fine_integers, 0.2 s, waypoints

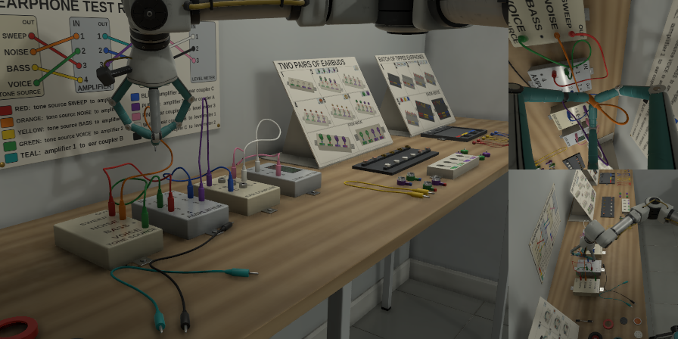R 771 -293 130, 33 -26 -91, 72 -55 42, 10, tips 0 -15 166, 9 4 166, -8 4 166. Base. Camera 67 282 318, 62 -75 -25, -77 -64 0
77107,-29253,13018,24542,12171,2559,979,0,-1485,16570,880,420,16558,-833,409,16557,0,0,0

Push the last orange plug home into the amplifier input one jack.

77841,-28839,11221,23901,10475,2956,0,0,-633,16134,-318,-168,15946,348,-182,15953,7,8,-2
